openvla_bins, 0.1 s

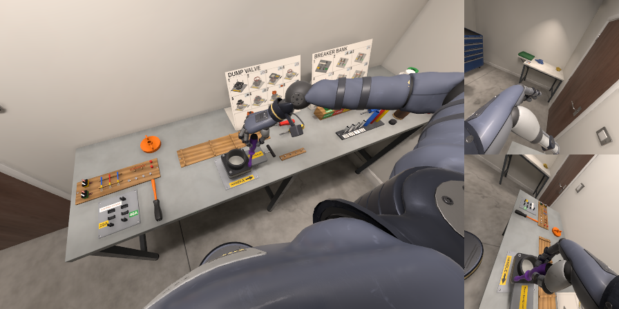R 76 -41 625, 1 53 85, -100 0 1, 15, tips 18 31 124, 23 56 124, 6 66 124, -11 43 56, -22 42 51. L -506 -1 181, -65 -15 74, 63 -65 42, 96, tips 15 12 123, 21 -106 124, 4 -106 125, -13 -107 122, -28 -104 102. Base. Head -22 57. Camera 1614, 0 -54 -84

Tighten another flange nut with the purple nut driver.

128 128 128 128 132 134 0 126 128 128 128 127 128 128 127 128 128 128 128 128 128 128 128 128 128 128 128 128 255 128 128 128 128 128 128 128 128 128 128 128 128 128 128 128 128 128 128 128 128
